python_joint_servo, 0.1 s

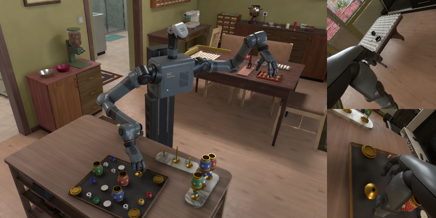R joints -23 55 5 118 42 -53 19, 457 -445 52, 0 1 -100, 100 -2 0, 29, tips 17 15 108, 27 77 109, 6 44 74, -13 40 66. L joints 0 77 47 120 85 -103 20, 422 462 445, 0 0 -100, -100 0 0, 96, tips 17 13 122, 29 -106 123, 6 -107 125, -18 -107 121. Torso joints 675. Camera 1442 -857 1020, -76 43 -49, 49 87 2
right.servo_j([-0.401, 0.956, 0.083, 2.065, 0.740, -0.918, 0.324])
right.gripper.move(0.029)
right.move_thumb(0.017, 0.015, 0.108)
right.move_index(0.027, 0.077, 0.109)
right.move_middle(0.006, 0.044, 0.074)
right.move_ring(-0.013, 0.040, 0.066)
left.servo_j([-0.007, 1.336, 0.827, 2.098, 1.490, -1.801, 0.357])
left.gripper.move(0.096)
left.move_thumb(0.017, 0.013, 0.122)
left.move_index(0.029, -0.106, 0.123)
left.move_middle(0.006, -0.107, 0.125)
left.move_ring(-0.018, -0.107, 0.121)
torso.move(0.675)

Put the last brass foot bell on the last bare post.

right.servo_j([-0.398, 0.949, 0.072, 2.054, 0.726, -0.910, 0.324])
